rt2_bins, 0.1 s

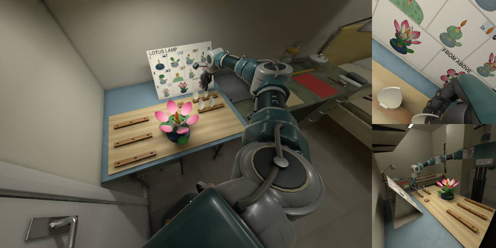R 553 -547 82, -34 10 -94, 88 -32 -35, 0, tips 15 40 124, 24 51 125, 6 52 124, -10 40 61, -21 40 55. Base. Head -37 55. Camera 111 -50 623, 45 -34 -82, -61 -79 0

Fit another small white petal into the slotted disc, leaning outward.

0 128 128 132 128 128 128 255 128 128 128 128 128 128 128 128 128 128 128 128 128 128 128 128 128 128 128 128
